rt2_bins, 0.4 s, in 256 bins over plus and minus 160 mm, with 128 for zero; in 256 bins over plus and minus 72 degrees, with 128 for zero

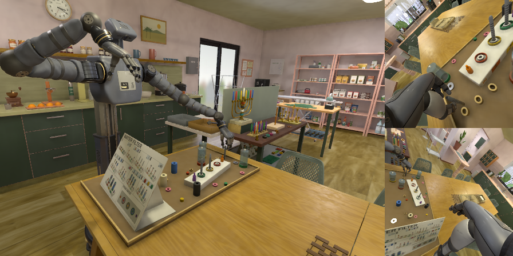R 446 -297 1324, 0 -1 -100, 87 50 0, 96, tips 15 -12 123, 21 106 124, 4 106 125, -13 107 122, -28 104 102. L 626 387 861, 0 0 -100, -93 38 0, 11, tips 15 -29 125, 15 -66 125, 6 -43 74, -10 -40 66, -22 -40 59. Base. Camera 1123 -863 1361, -50 82 -27, 85 53 3

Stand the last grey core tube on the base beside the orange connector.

0 128 128 128 128 128 128 0 128 128 128 128 128 128 128 128 128 128 128 128 128 128 128 128 128 126 128 128 128 255 128 124 128 129 131 128 128 128 128 128 128 128 128 128 128 128 128 128
